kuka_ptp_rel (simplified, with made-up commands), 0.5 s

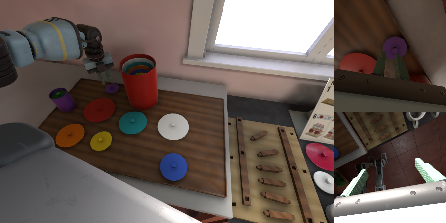R joints 20 118 33 136 123 -83 54, 328 -302 317, 0 0 -100, 1 -100 0, 110. L joints 118 52 -107 55 -80 73 55, 594 522 69, 0 0 -100, 81 -58 0, 21. Torso joints 355. Base. Head 24 52. Camera 201 30 543, 56 25 -79, 41 -91 0

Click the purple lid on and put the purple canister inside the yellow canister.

L: PTP_REL {A1 -1.32, A2 -2.90, A3 0.34, A4 -4.01, A5 0.93, A6 0.00, A7 3.43}
